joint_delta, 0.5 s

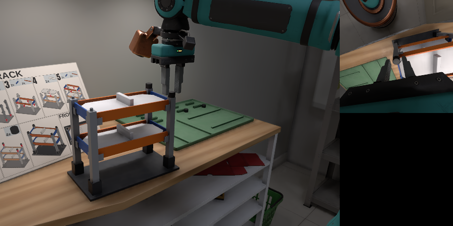R joints 10 -14 98 0 96 21, 501 -74 246, 0 0 -100, 50 86 0, 31. Camera 220 653 446, 34 -88 -33, -93 -38 4

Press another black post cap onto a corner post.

R609537455501509496500
